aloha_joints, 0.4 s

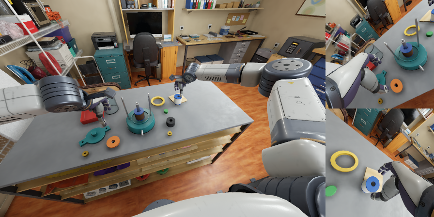R joints 101 44 -117 80 73 -45 50, 696 -291 108, 0 0 -100, 100 -3 0, 69, tips 15 5 125, 24 89 125, 6 88 126, -10 40 66, -21 39 60. L joints 106 48 -98 126 65 -78 80, 496 139 209, 0 -1 -100, -100 4 0, 75, tips 15 -1 124, 24 -92 126, 6 -92 125, -10 -40 65, -21 -39 59. Torso joints 673. Base. Camera 128 -21 567, 68 -18 -71, -26 -97 0
[1.850, 0.844, -1.712, 2.208, 1.127, -1.366, 1.395, 0.79, 0.015, -0.001, 0.124, 0.024, -0.092, 0.126, 0.006, -0.092, 0.125, -0.010, -0.040, 0.065, -0.021, -0.039, 0.059, 1.766, 0.774, -2.041, 1.403, 1.272, -0.783, 0.869, 0.71, 0.015, 0.005, 0.125, 0.024, 0.089, 0.125, 0.006, 0.088, 0.126, -0.010, 0.040, 0.066, -0.021, 0.039, 0.060, 0.673, 0.000, 0.000, 0.000]

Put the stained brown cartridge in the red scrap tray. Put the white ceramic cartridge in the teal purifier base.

[1.918, 0.606, -1.630, 1.956, 1.264, -1.429, 1.348, 0.79, 0.015, -0.001, 0.124, 0.024, -0.092, 0.126, 0.006, -0.093, 0.125, -0.010, -0.040, 0.066, -0.021, -0.039, 0.059, 1.765, 0.774, -2.041, 1.402, 1.272, -0.782, 0.869, 0.71, 0.015, 0.004, 0.124, 0.024, 0.089, 0.125, 0.006, 0.088, 0.126, -0.010, 0.040, 0.066, -0.021, 0.039, 0.060, 0.674, 0.000, 0.000, 0.000]
